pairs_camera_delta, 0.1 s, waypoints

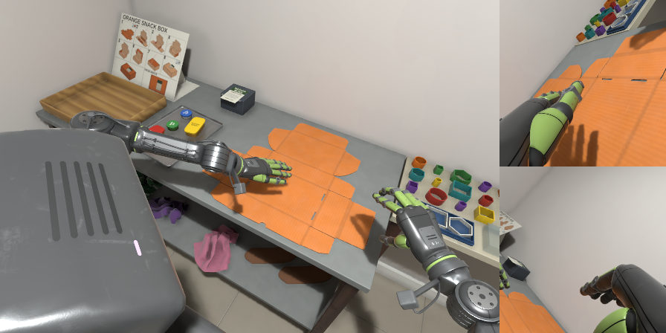R 301 114 635, -18 -5 98, -14 -99 -8, 87, tips 15 -5 124, 20 95 127, 4 99 125, -12 100 122, -28 99 105. L 38 70 869, 14 64 76, -89 42 -19, 28, tips 55 -104 74, 26 -140 102, 5 -154 102, -17 -145 97, -39 -121 88. Base. Camera 1564, 6 -71 -70

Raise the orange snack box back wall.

R: position x=+3 y=-16 z=+46 rotation rx=+11.8 ry=-4.7 rz=-7.6 grip=-2 thumb thumb_x=+0 thumb_y=+3 thumb_z=+0 index index_x=+1 index_y=+3 index_z=-2 middle middle_x=+0 middle_y=-2 middle_z=+0 ring ring_x=+0 ring_y=-2 ring_z=+0 little little_x=+0 little_y=-1 little_z=+0 | L: position x=-4 y=+36 z=+42 grip=+1 thumb thumb_x=+1 thumb_y=+1 thumb_z=+0 index index_x=+0 index_y=-3 index_z=-4 middle middle_x=+0 middle_y=+0 middle_z=+0 ring ring_x=+0 ring_y=+0 ring_z=+0 little little_x=-1 little_y=-2 little_z=-3 | base forward=+0 left=+0 turn_left=+0.0
